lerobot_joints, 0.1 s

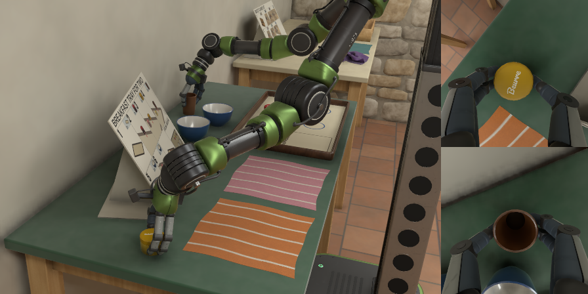R joints 1 34 52 39 -67 89, 740 -171 51, 25 -6 -97, -25 -97 0, 44, tips 0 -31 145, 12 31 146, -12 31 146. L joints 58 33 50 42 -87 61, 471 689 24, 20 16 -97, 62 -78 0, 46, tips 0 32 145, 12 -32 147, -12 -32 147. Torso joints 670. Base. Camera 29 1556 696, 29 -87 -41, -94 -33 4
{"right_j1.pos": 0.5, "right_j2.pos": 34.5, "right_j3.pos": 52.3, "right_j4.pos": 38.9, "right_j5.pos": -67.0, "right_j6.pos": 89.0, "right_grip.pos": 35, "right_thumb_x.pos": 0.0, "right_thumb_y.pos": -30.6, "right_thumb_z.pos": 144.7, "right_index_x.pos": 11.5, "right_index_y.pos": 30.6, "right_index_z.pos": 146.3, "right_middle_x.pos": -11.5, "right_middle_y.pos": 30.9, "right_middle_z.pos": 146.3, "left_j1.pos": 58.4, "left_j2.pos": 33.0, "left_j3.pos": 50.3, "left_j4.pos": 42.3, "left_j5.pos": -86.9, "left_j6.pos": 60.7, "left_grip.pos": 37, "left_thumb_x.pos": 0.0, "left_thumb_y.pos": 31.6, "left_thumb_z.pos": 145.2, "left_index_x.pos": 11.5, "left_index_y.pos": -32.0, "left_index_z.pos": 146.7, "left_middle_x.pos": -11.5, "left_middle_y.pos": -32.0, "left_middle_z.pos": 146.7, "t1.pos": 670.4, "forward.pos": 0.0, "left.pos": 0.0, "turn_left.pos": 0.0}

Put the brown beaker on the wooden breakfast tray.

{"right_j1.pos": 0.6, "right_j2.pos": 34.4, "right_j3.pos": 52.4, "right_j4.pos": 38.9, "right_j5.pos": -67.1, "right_j6.pos": 89.0, "right_grip.pos": 24, "right_thumb_x.pos": 0.0, "right_thumb_y.pos": -19.4, "right_thumb_z.pos": 142.0, "right_index_x.pos": 11.5, "right_index_y.pos": 21.2, "right_index_z.pos": 144.2, "right_middle_x.pos": -11.5, "right_middle_y.pos": 21.0, "right_middle_z.pos": 144.3, "left_j1.pos": 58.4, "left_j2.pos": 33.0, "left_j3.pos": 50.5, "left_j4.pos": 42.3, "left_j5.pos": -87.0, "left_j6.pos": 60.8, "left_grip.pos": 25, "left_thumb_x.pos": 0.0, "left_thumb_y.pos": 19.4, "left_thumb_z.pos": 142.6, "left_index_x.pos": 11.5, "left_index_y.pos": -21.4, "left_index_z.pos": 144.8, "left_middle_x.pos": -11.5, "left_middle_y.pos": -21.3, "left_middle_z.pos": 144.8, "t1.pos": 670.5, "forward.pos": 0.0, "left.pos": 0.0, "turn_left.pos": 0.0}
